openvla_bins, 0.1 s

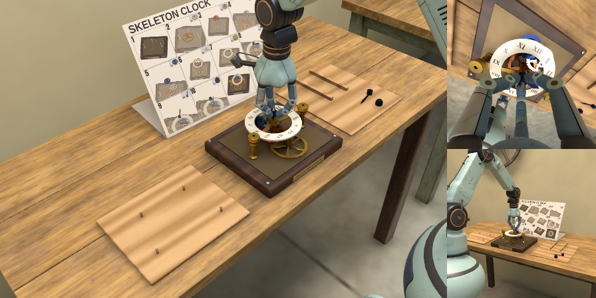R 116 -90 1065, 2 75 66, 77 -43 47, 10, tips 0 -11 146, 11 7 146, -13 7 146. Base. Camera 758, -3 -75 -66

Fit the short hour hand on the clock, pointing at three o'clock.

128 130 129 128 128 128 0 128 128 128 128 128 128 128 128 128 128 128 128
